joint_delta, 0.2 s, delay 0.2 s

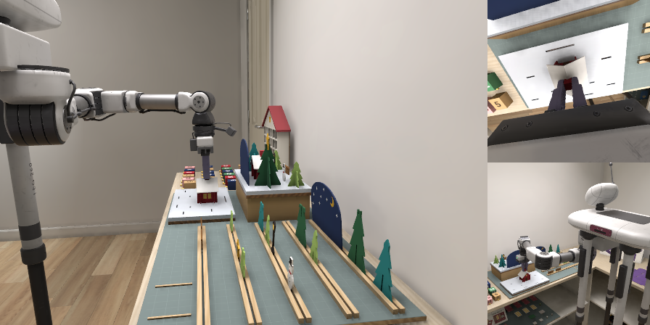R joints -96 96 88 116 84 88 -20, 594 266 115, 2 -1 -100, 0 -100 1, 13. Torso joints 643. Base. Camera 571 -772 334, 13 98 -17, 99 -14 -1

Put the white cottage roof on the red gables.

R501498504500504498500497
